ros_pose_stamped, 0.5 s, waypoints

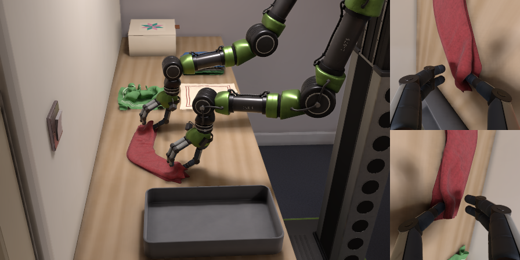R 671 -151 43, 63 23 -75, 70 25 67, 36, tips 0 -27 145, 12 26 146, -12 27 146. L 573 128 43, 63 22 -74, -70 -25 -67, 37, tips 0 28 145, 12 -26 147, -12 -26 146. Base. Camera 611 1371 914, -7 -86 -51, -100 7 1
right_pose: {position: {x: 0.6710, y: -0.1511, z: 0.0428}, orientation: {x: 0.536, y: 0.765, z: 0.292, w: 0.205}}
right_gripper: {position: 0.0365}
right_thumb: {thumb_x: 0.0000, thumb_y: -0.0272, thumb_z: 0.1454}
right_index: {index_x: 0.0115, index_y: 0.0262, index_z: 0.1463}
right_middle: {middle_x: -0.0115, middle_y: 0.0265, middle_z: 0.1464}
left_pose: {position: {x: 0.5728, y: 0.1277, z: 0.0434}, orientation: {x: -0.762, y: 0.540, z: -0.206, w: 0.293}}
left_gripper: {position: 0.0369}
left_thumb: {thumb_x: 0.0000, thumb_y: 0.0277, thumb_z: 0.1455}
left_index: {index_x: 0.0115, index_y: -0.0264, index_z: 0.1466}
left_middle: {middle_x: -0.0115, middle_y: -0.0262, middle_z: 0.1464}
base: {forward: 0.0000, left: 0.0000, turn_left: 0.000}

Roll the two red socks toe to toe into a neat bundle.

right_pose: {position: {x: 0.5993, y: -0.1229, z: 0.1217}, orientation: {x: 0.680, y: 0.692, z: 0.173, w: 0.170}}
right_gripper: {position: 0.0362}
right_thumb: {thumb_x: 0.0000, thumb_y: -0.0275, thumb_z: 0.1454}
right_index: {index_x: 0.0115, index_y: 0.0261, index_z: 0.1462}
right_middle: {middle_x: -0.0115, middle_y: 0.0267, middle_z: 0.1463}
left_pose: {position: {x: 0.5171, y: 0.0873, z: 0.1222}, orientation: {x: -0.690, y: 0.679, z: -0.180, w: 0.176}}
left_gripper: {position: 0.0360}
left_thumb: {thumb_x: 0.0000, thumb_y: 0.0268, thumb_z: 0.1455}
left_index: {index_x: 0.0115, index_y: -0.0265, index_z: 0.1465}
left_middle: {middle_x: -0.0115, middle_y: -0.0264, middle_z: 0.1463}
base: {forward: 0.0000, left: -0.0001, turn_left: 0.000}
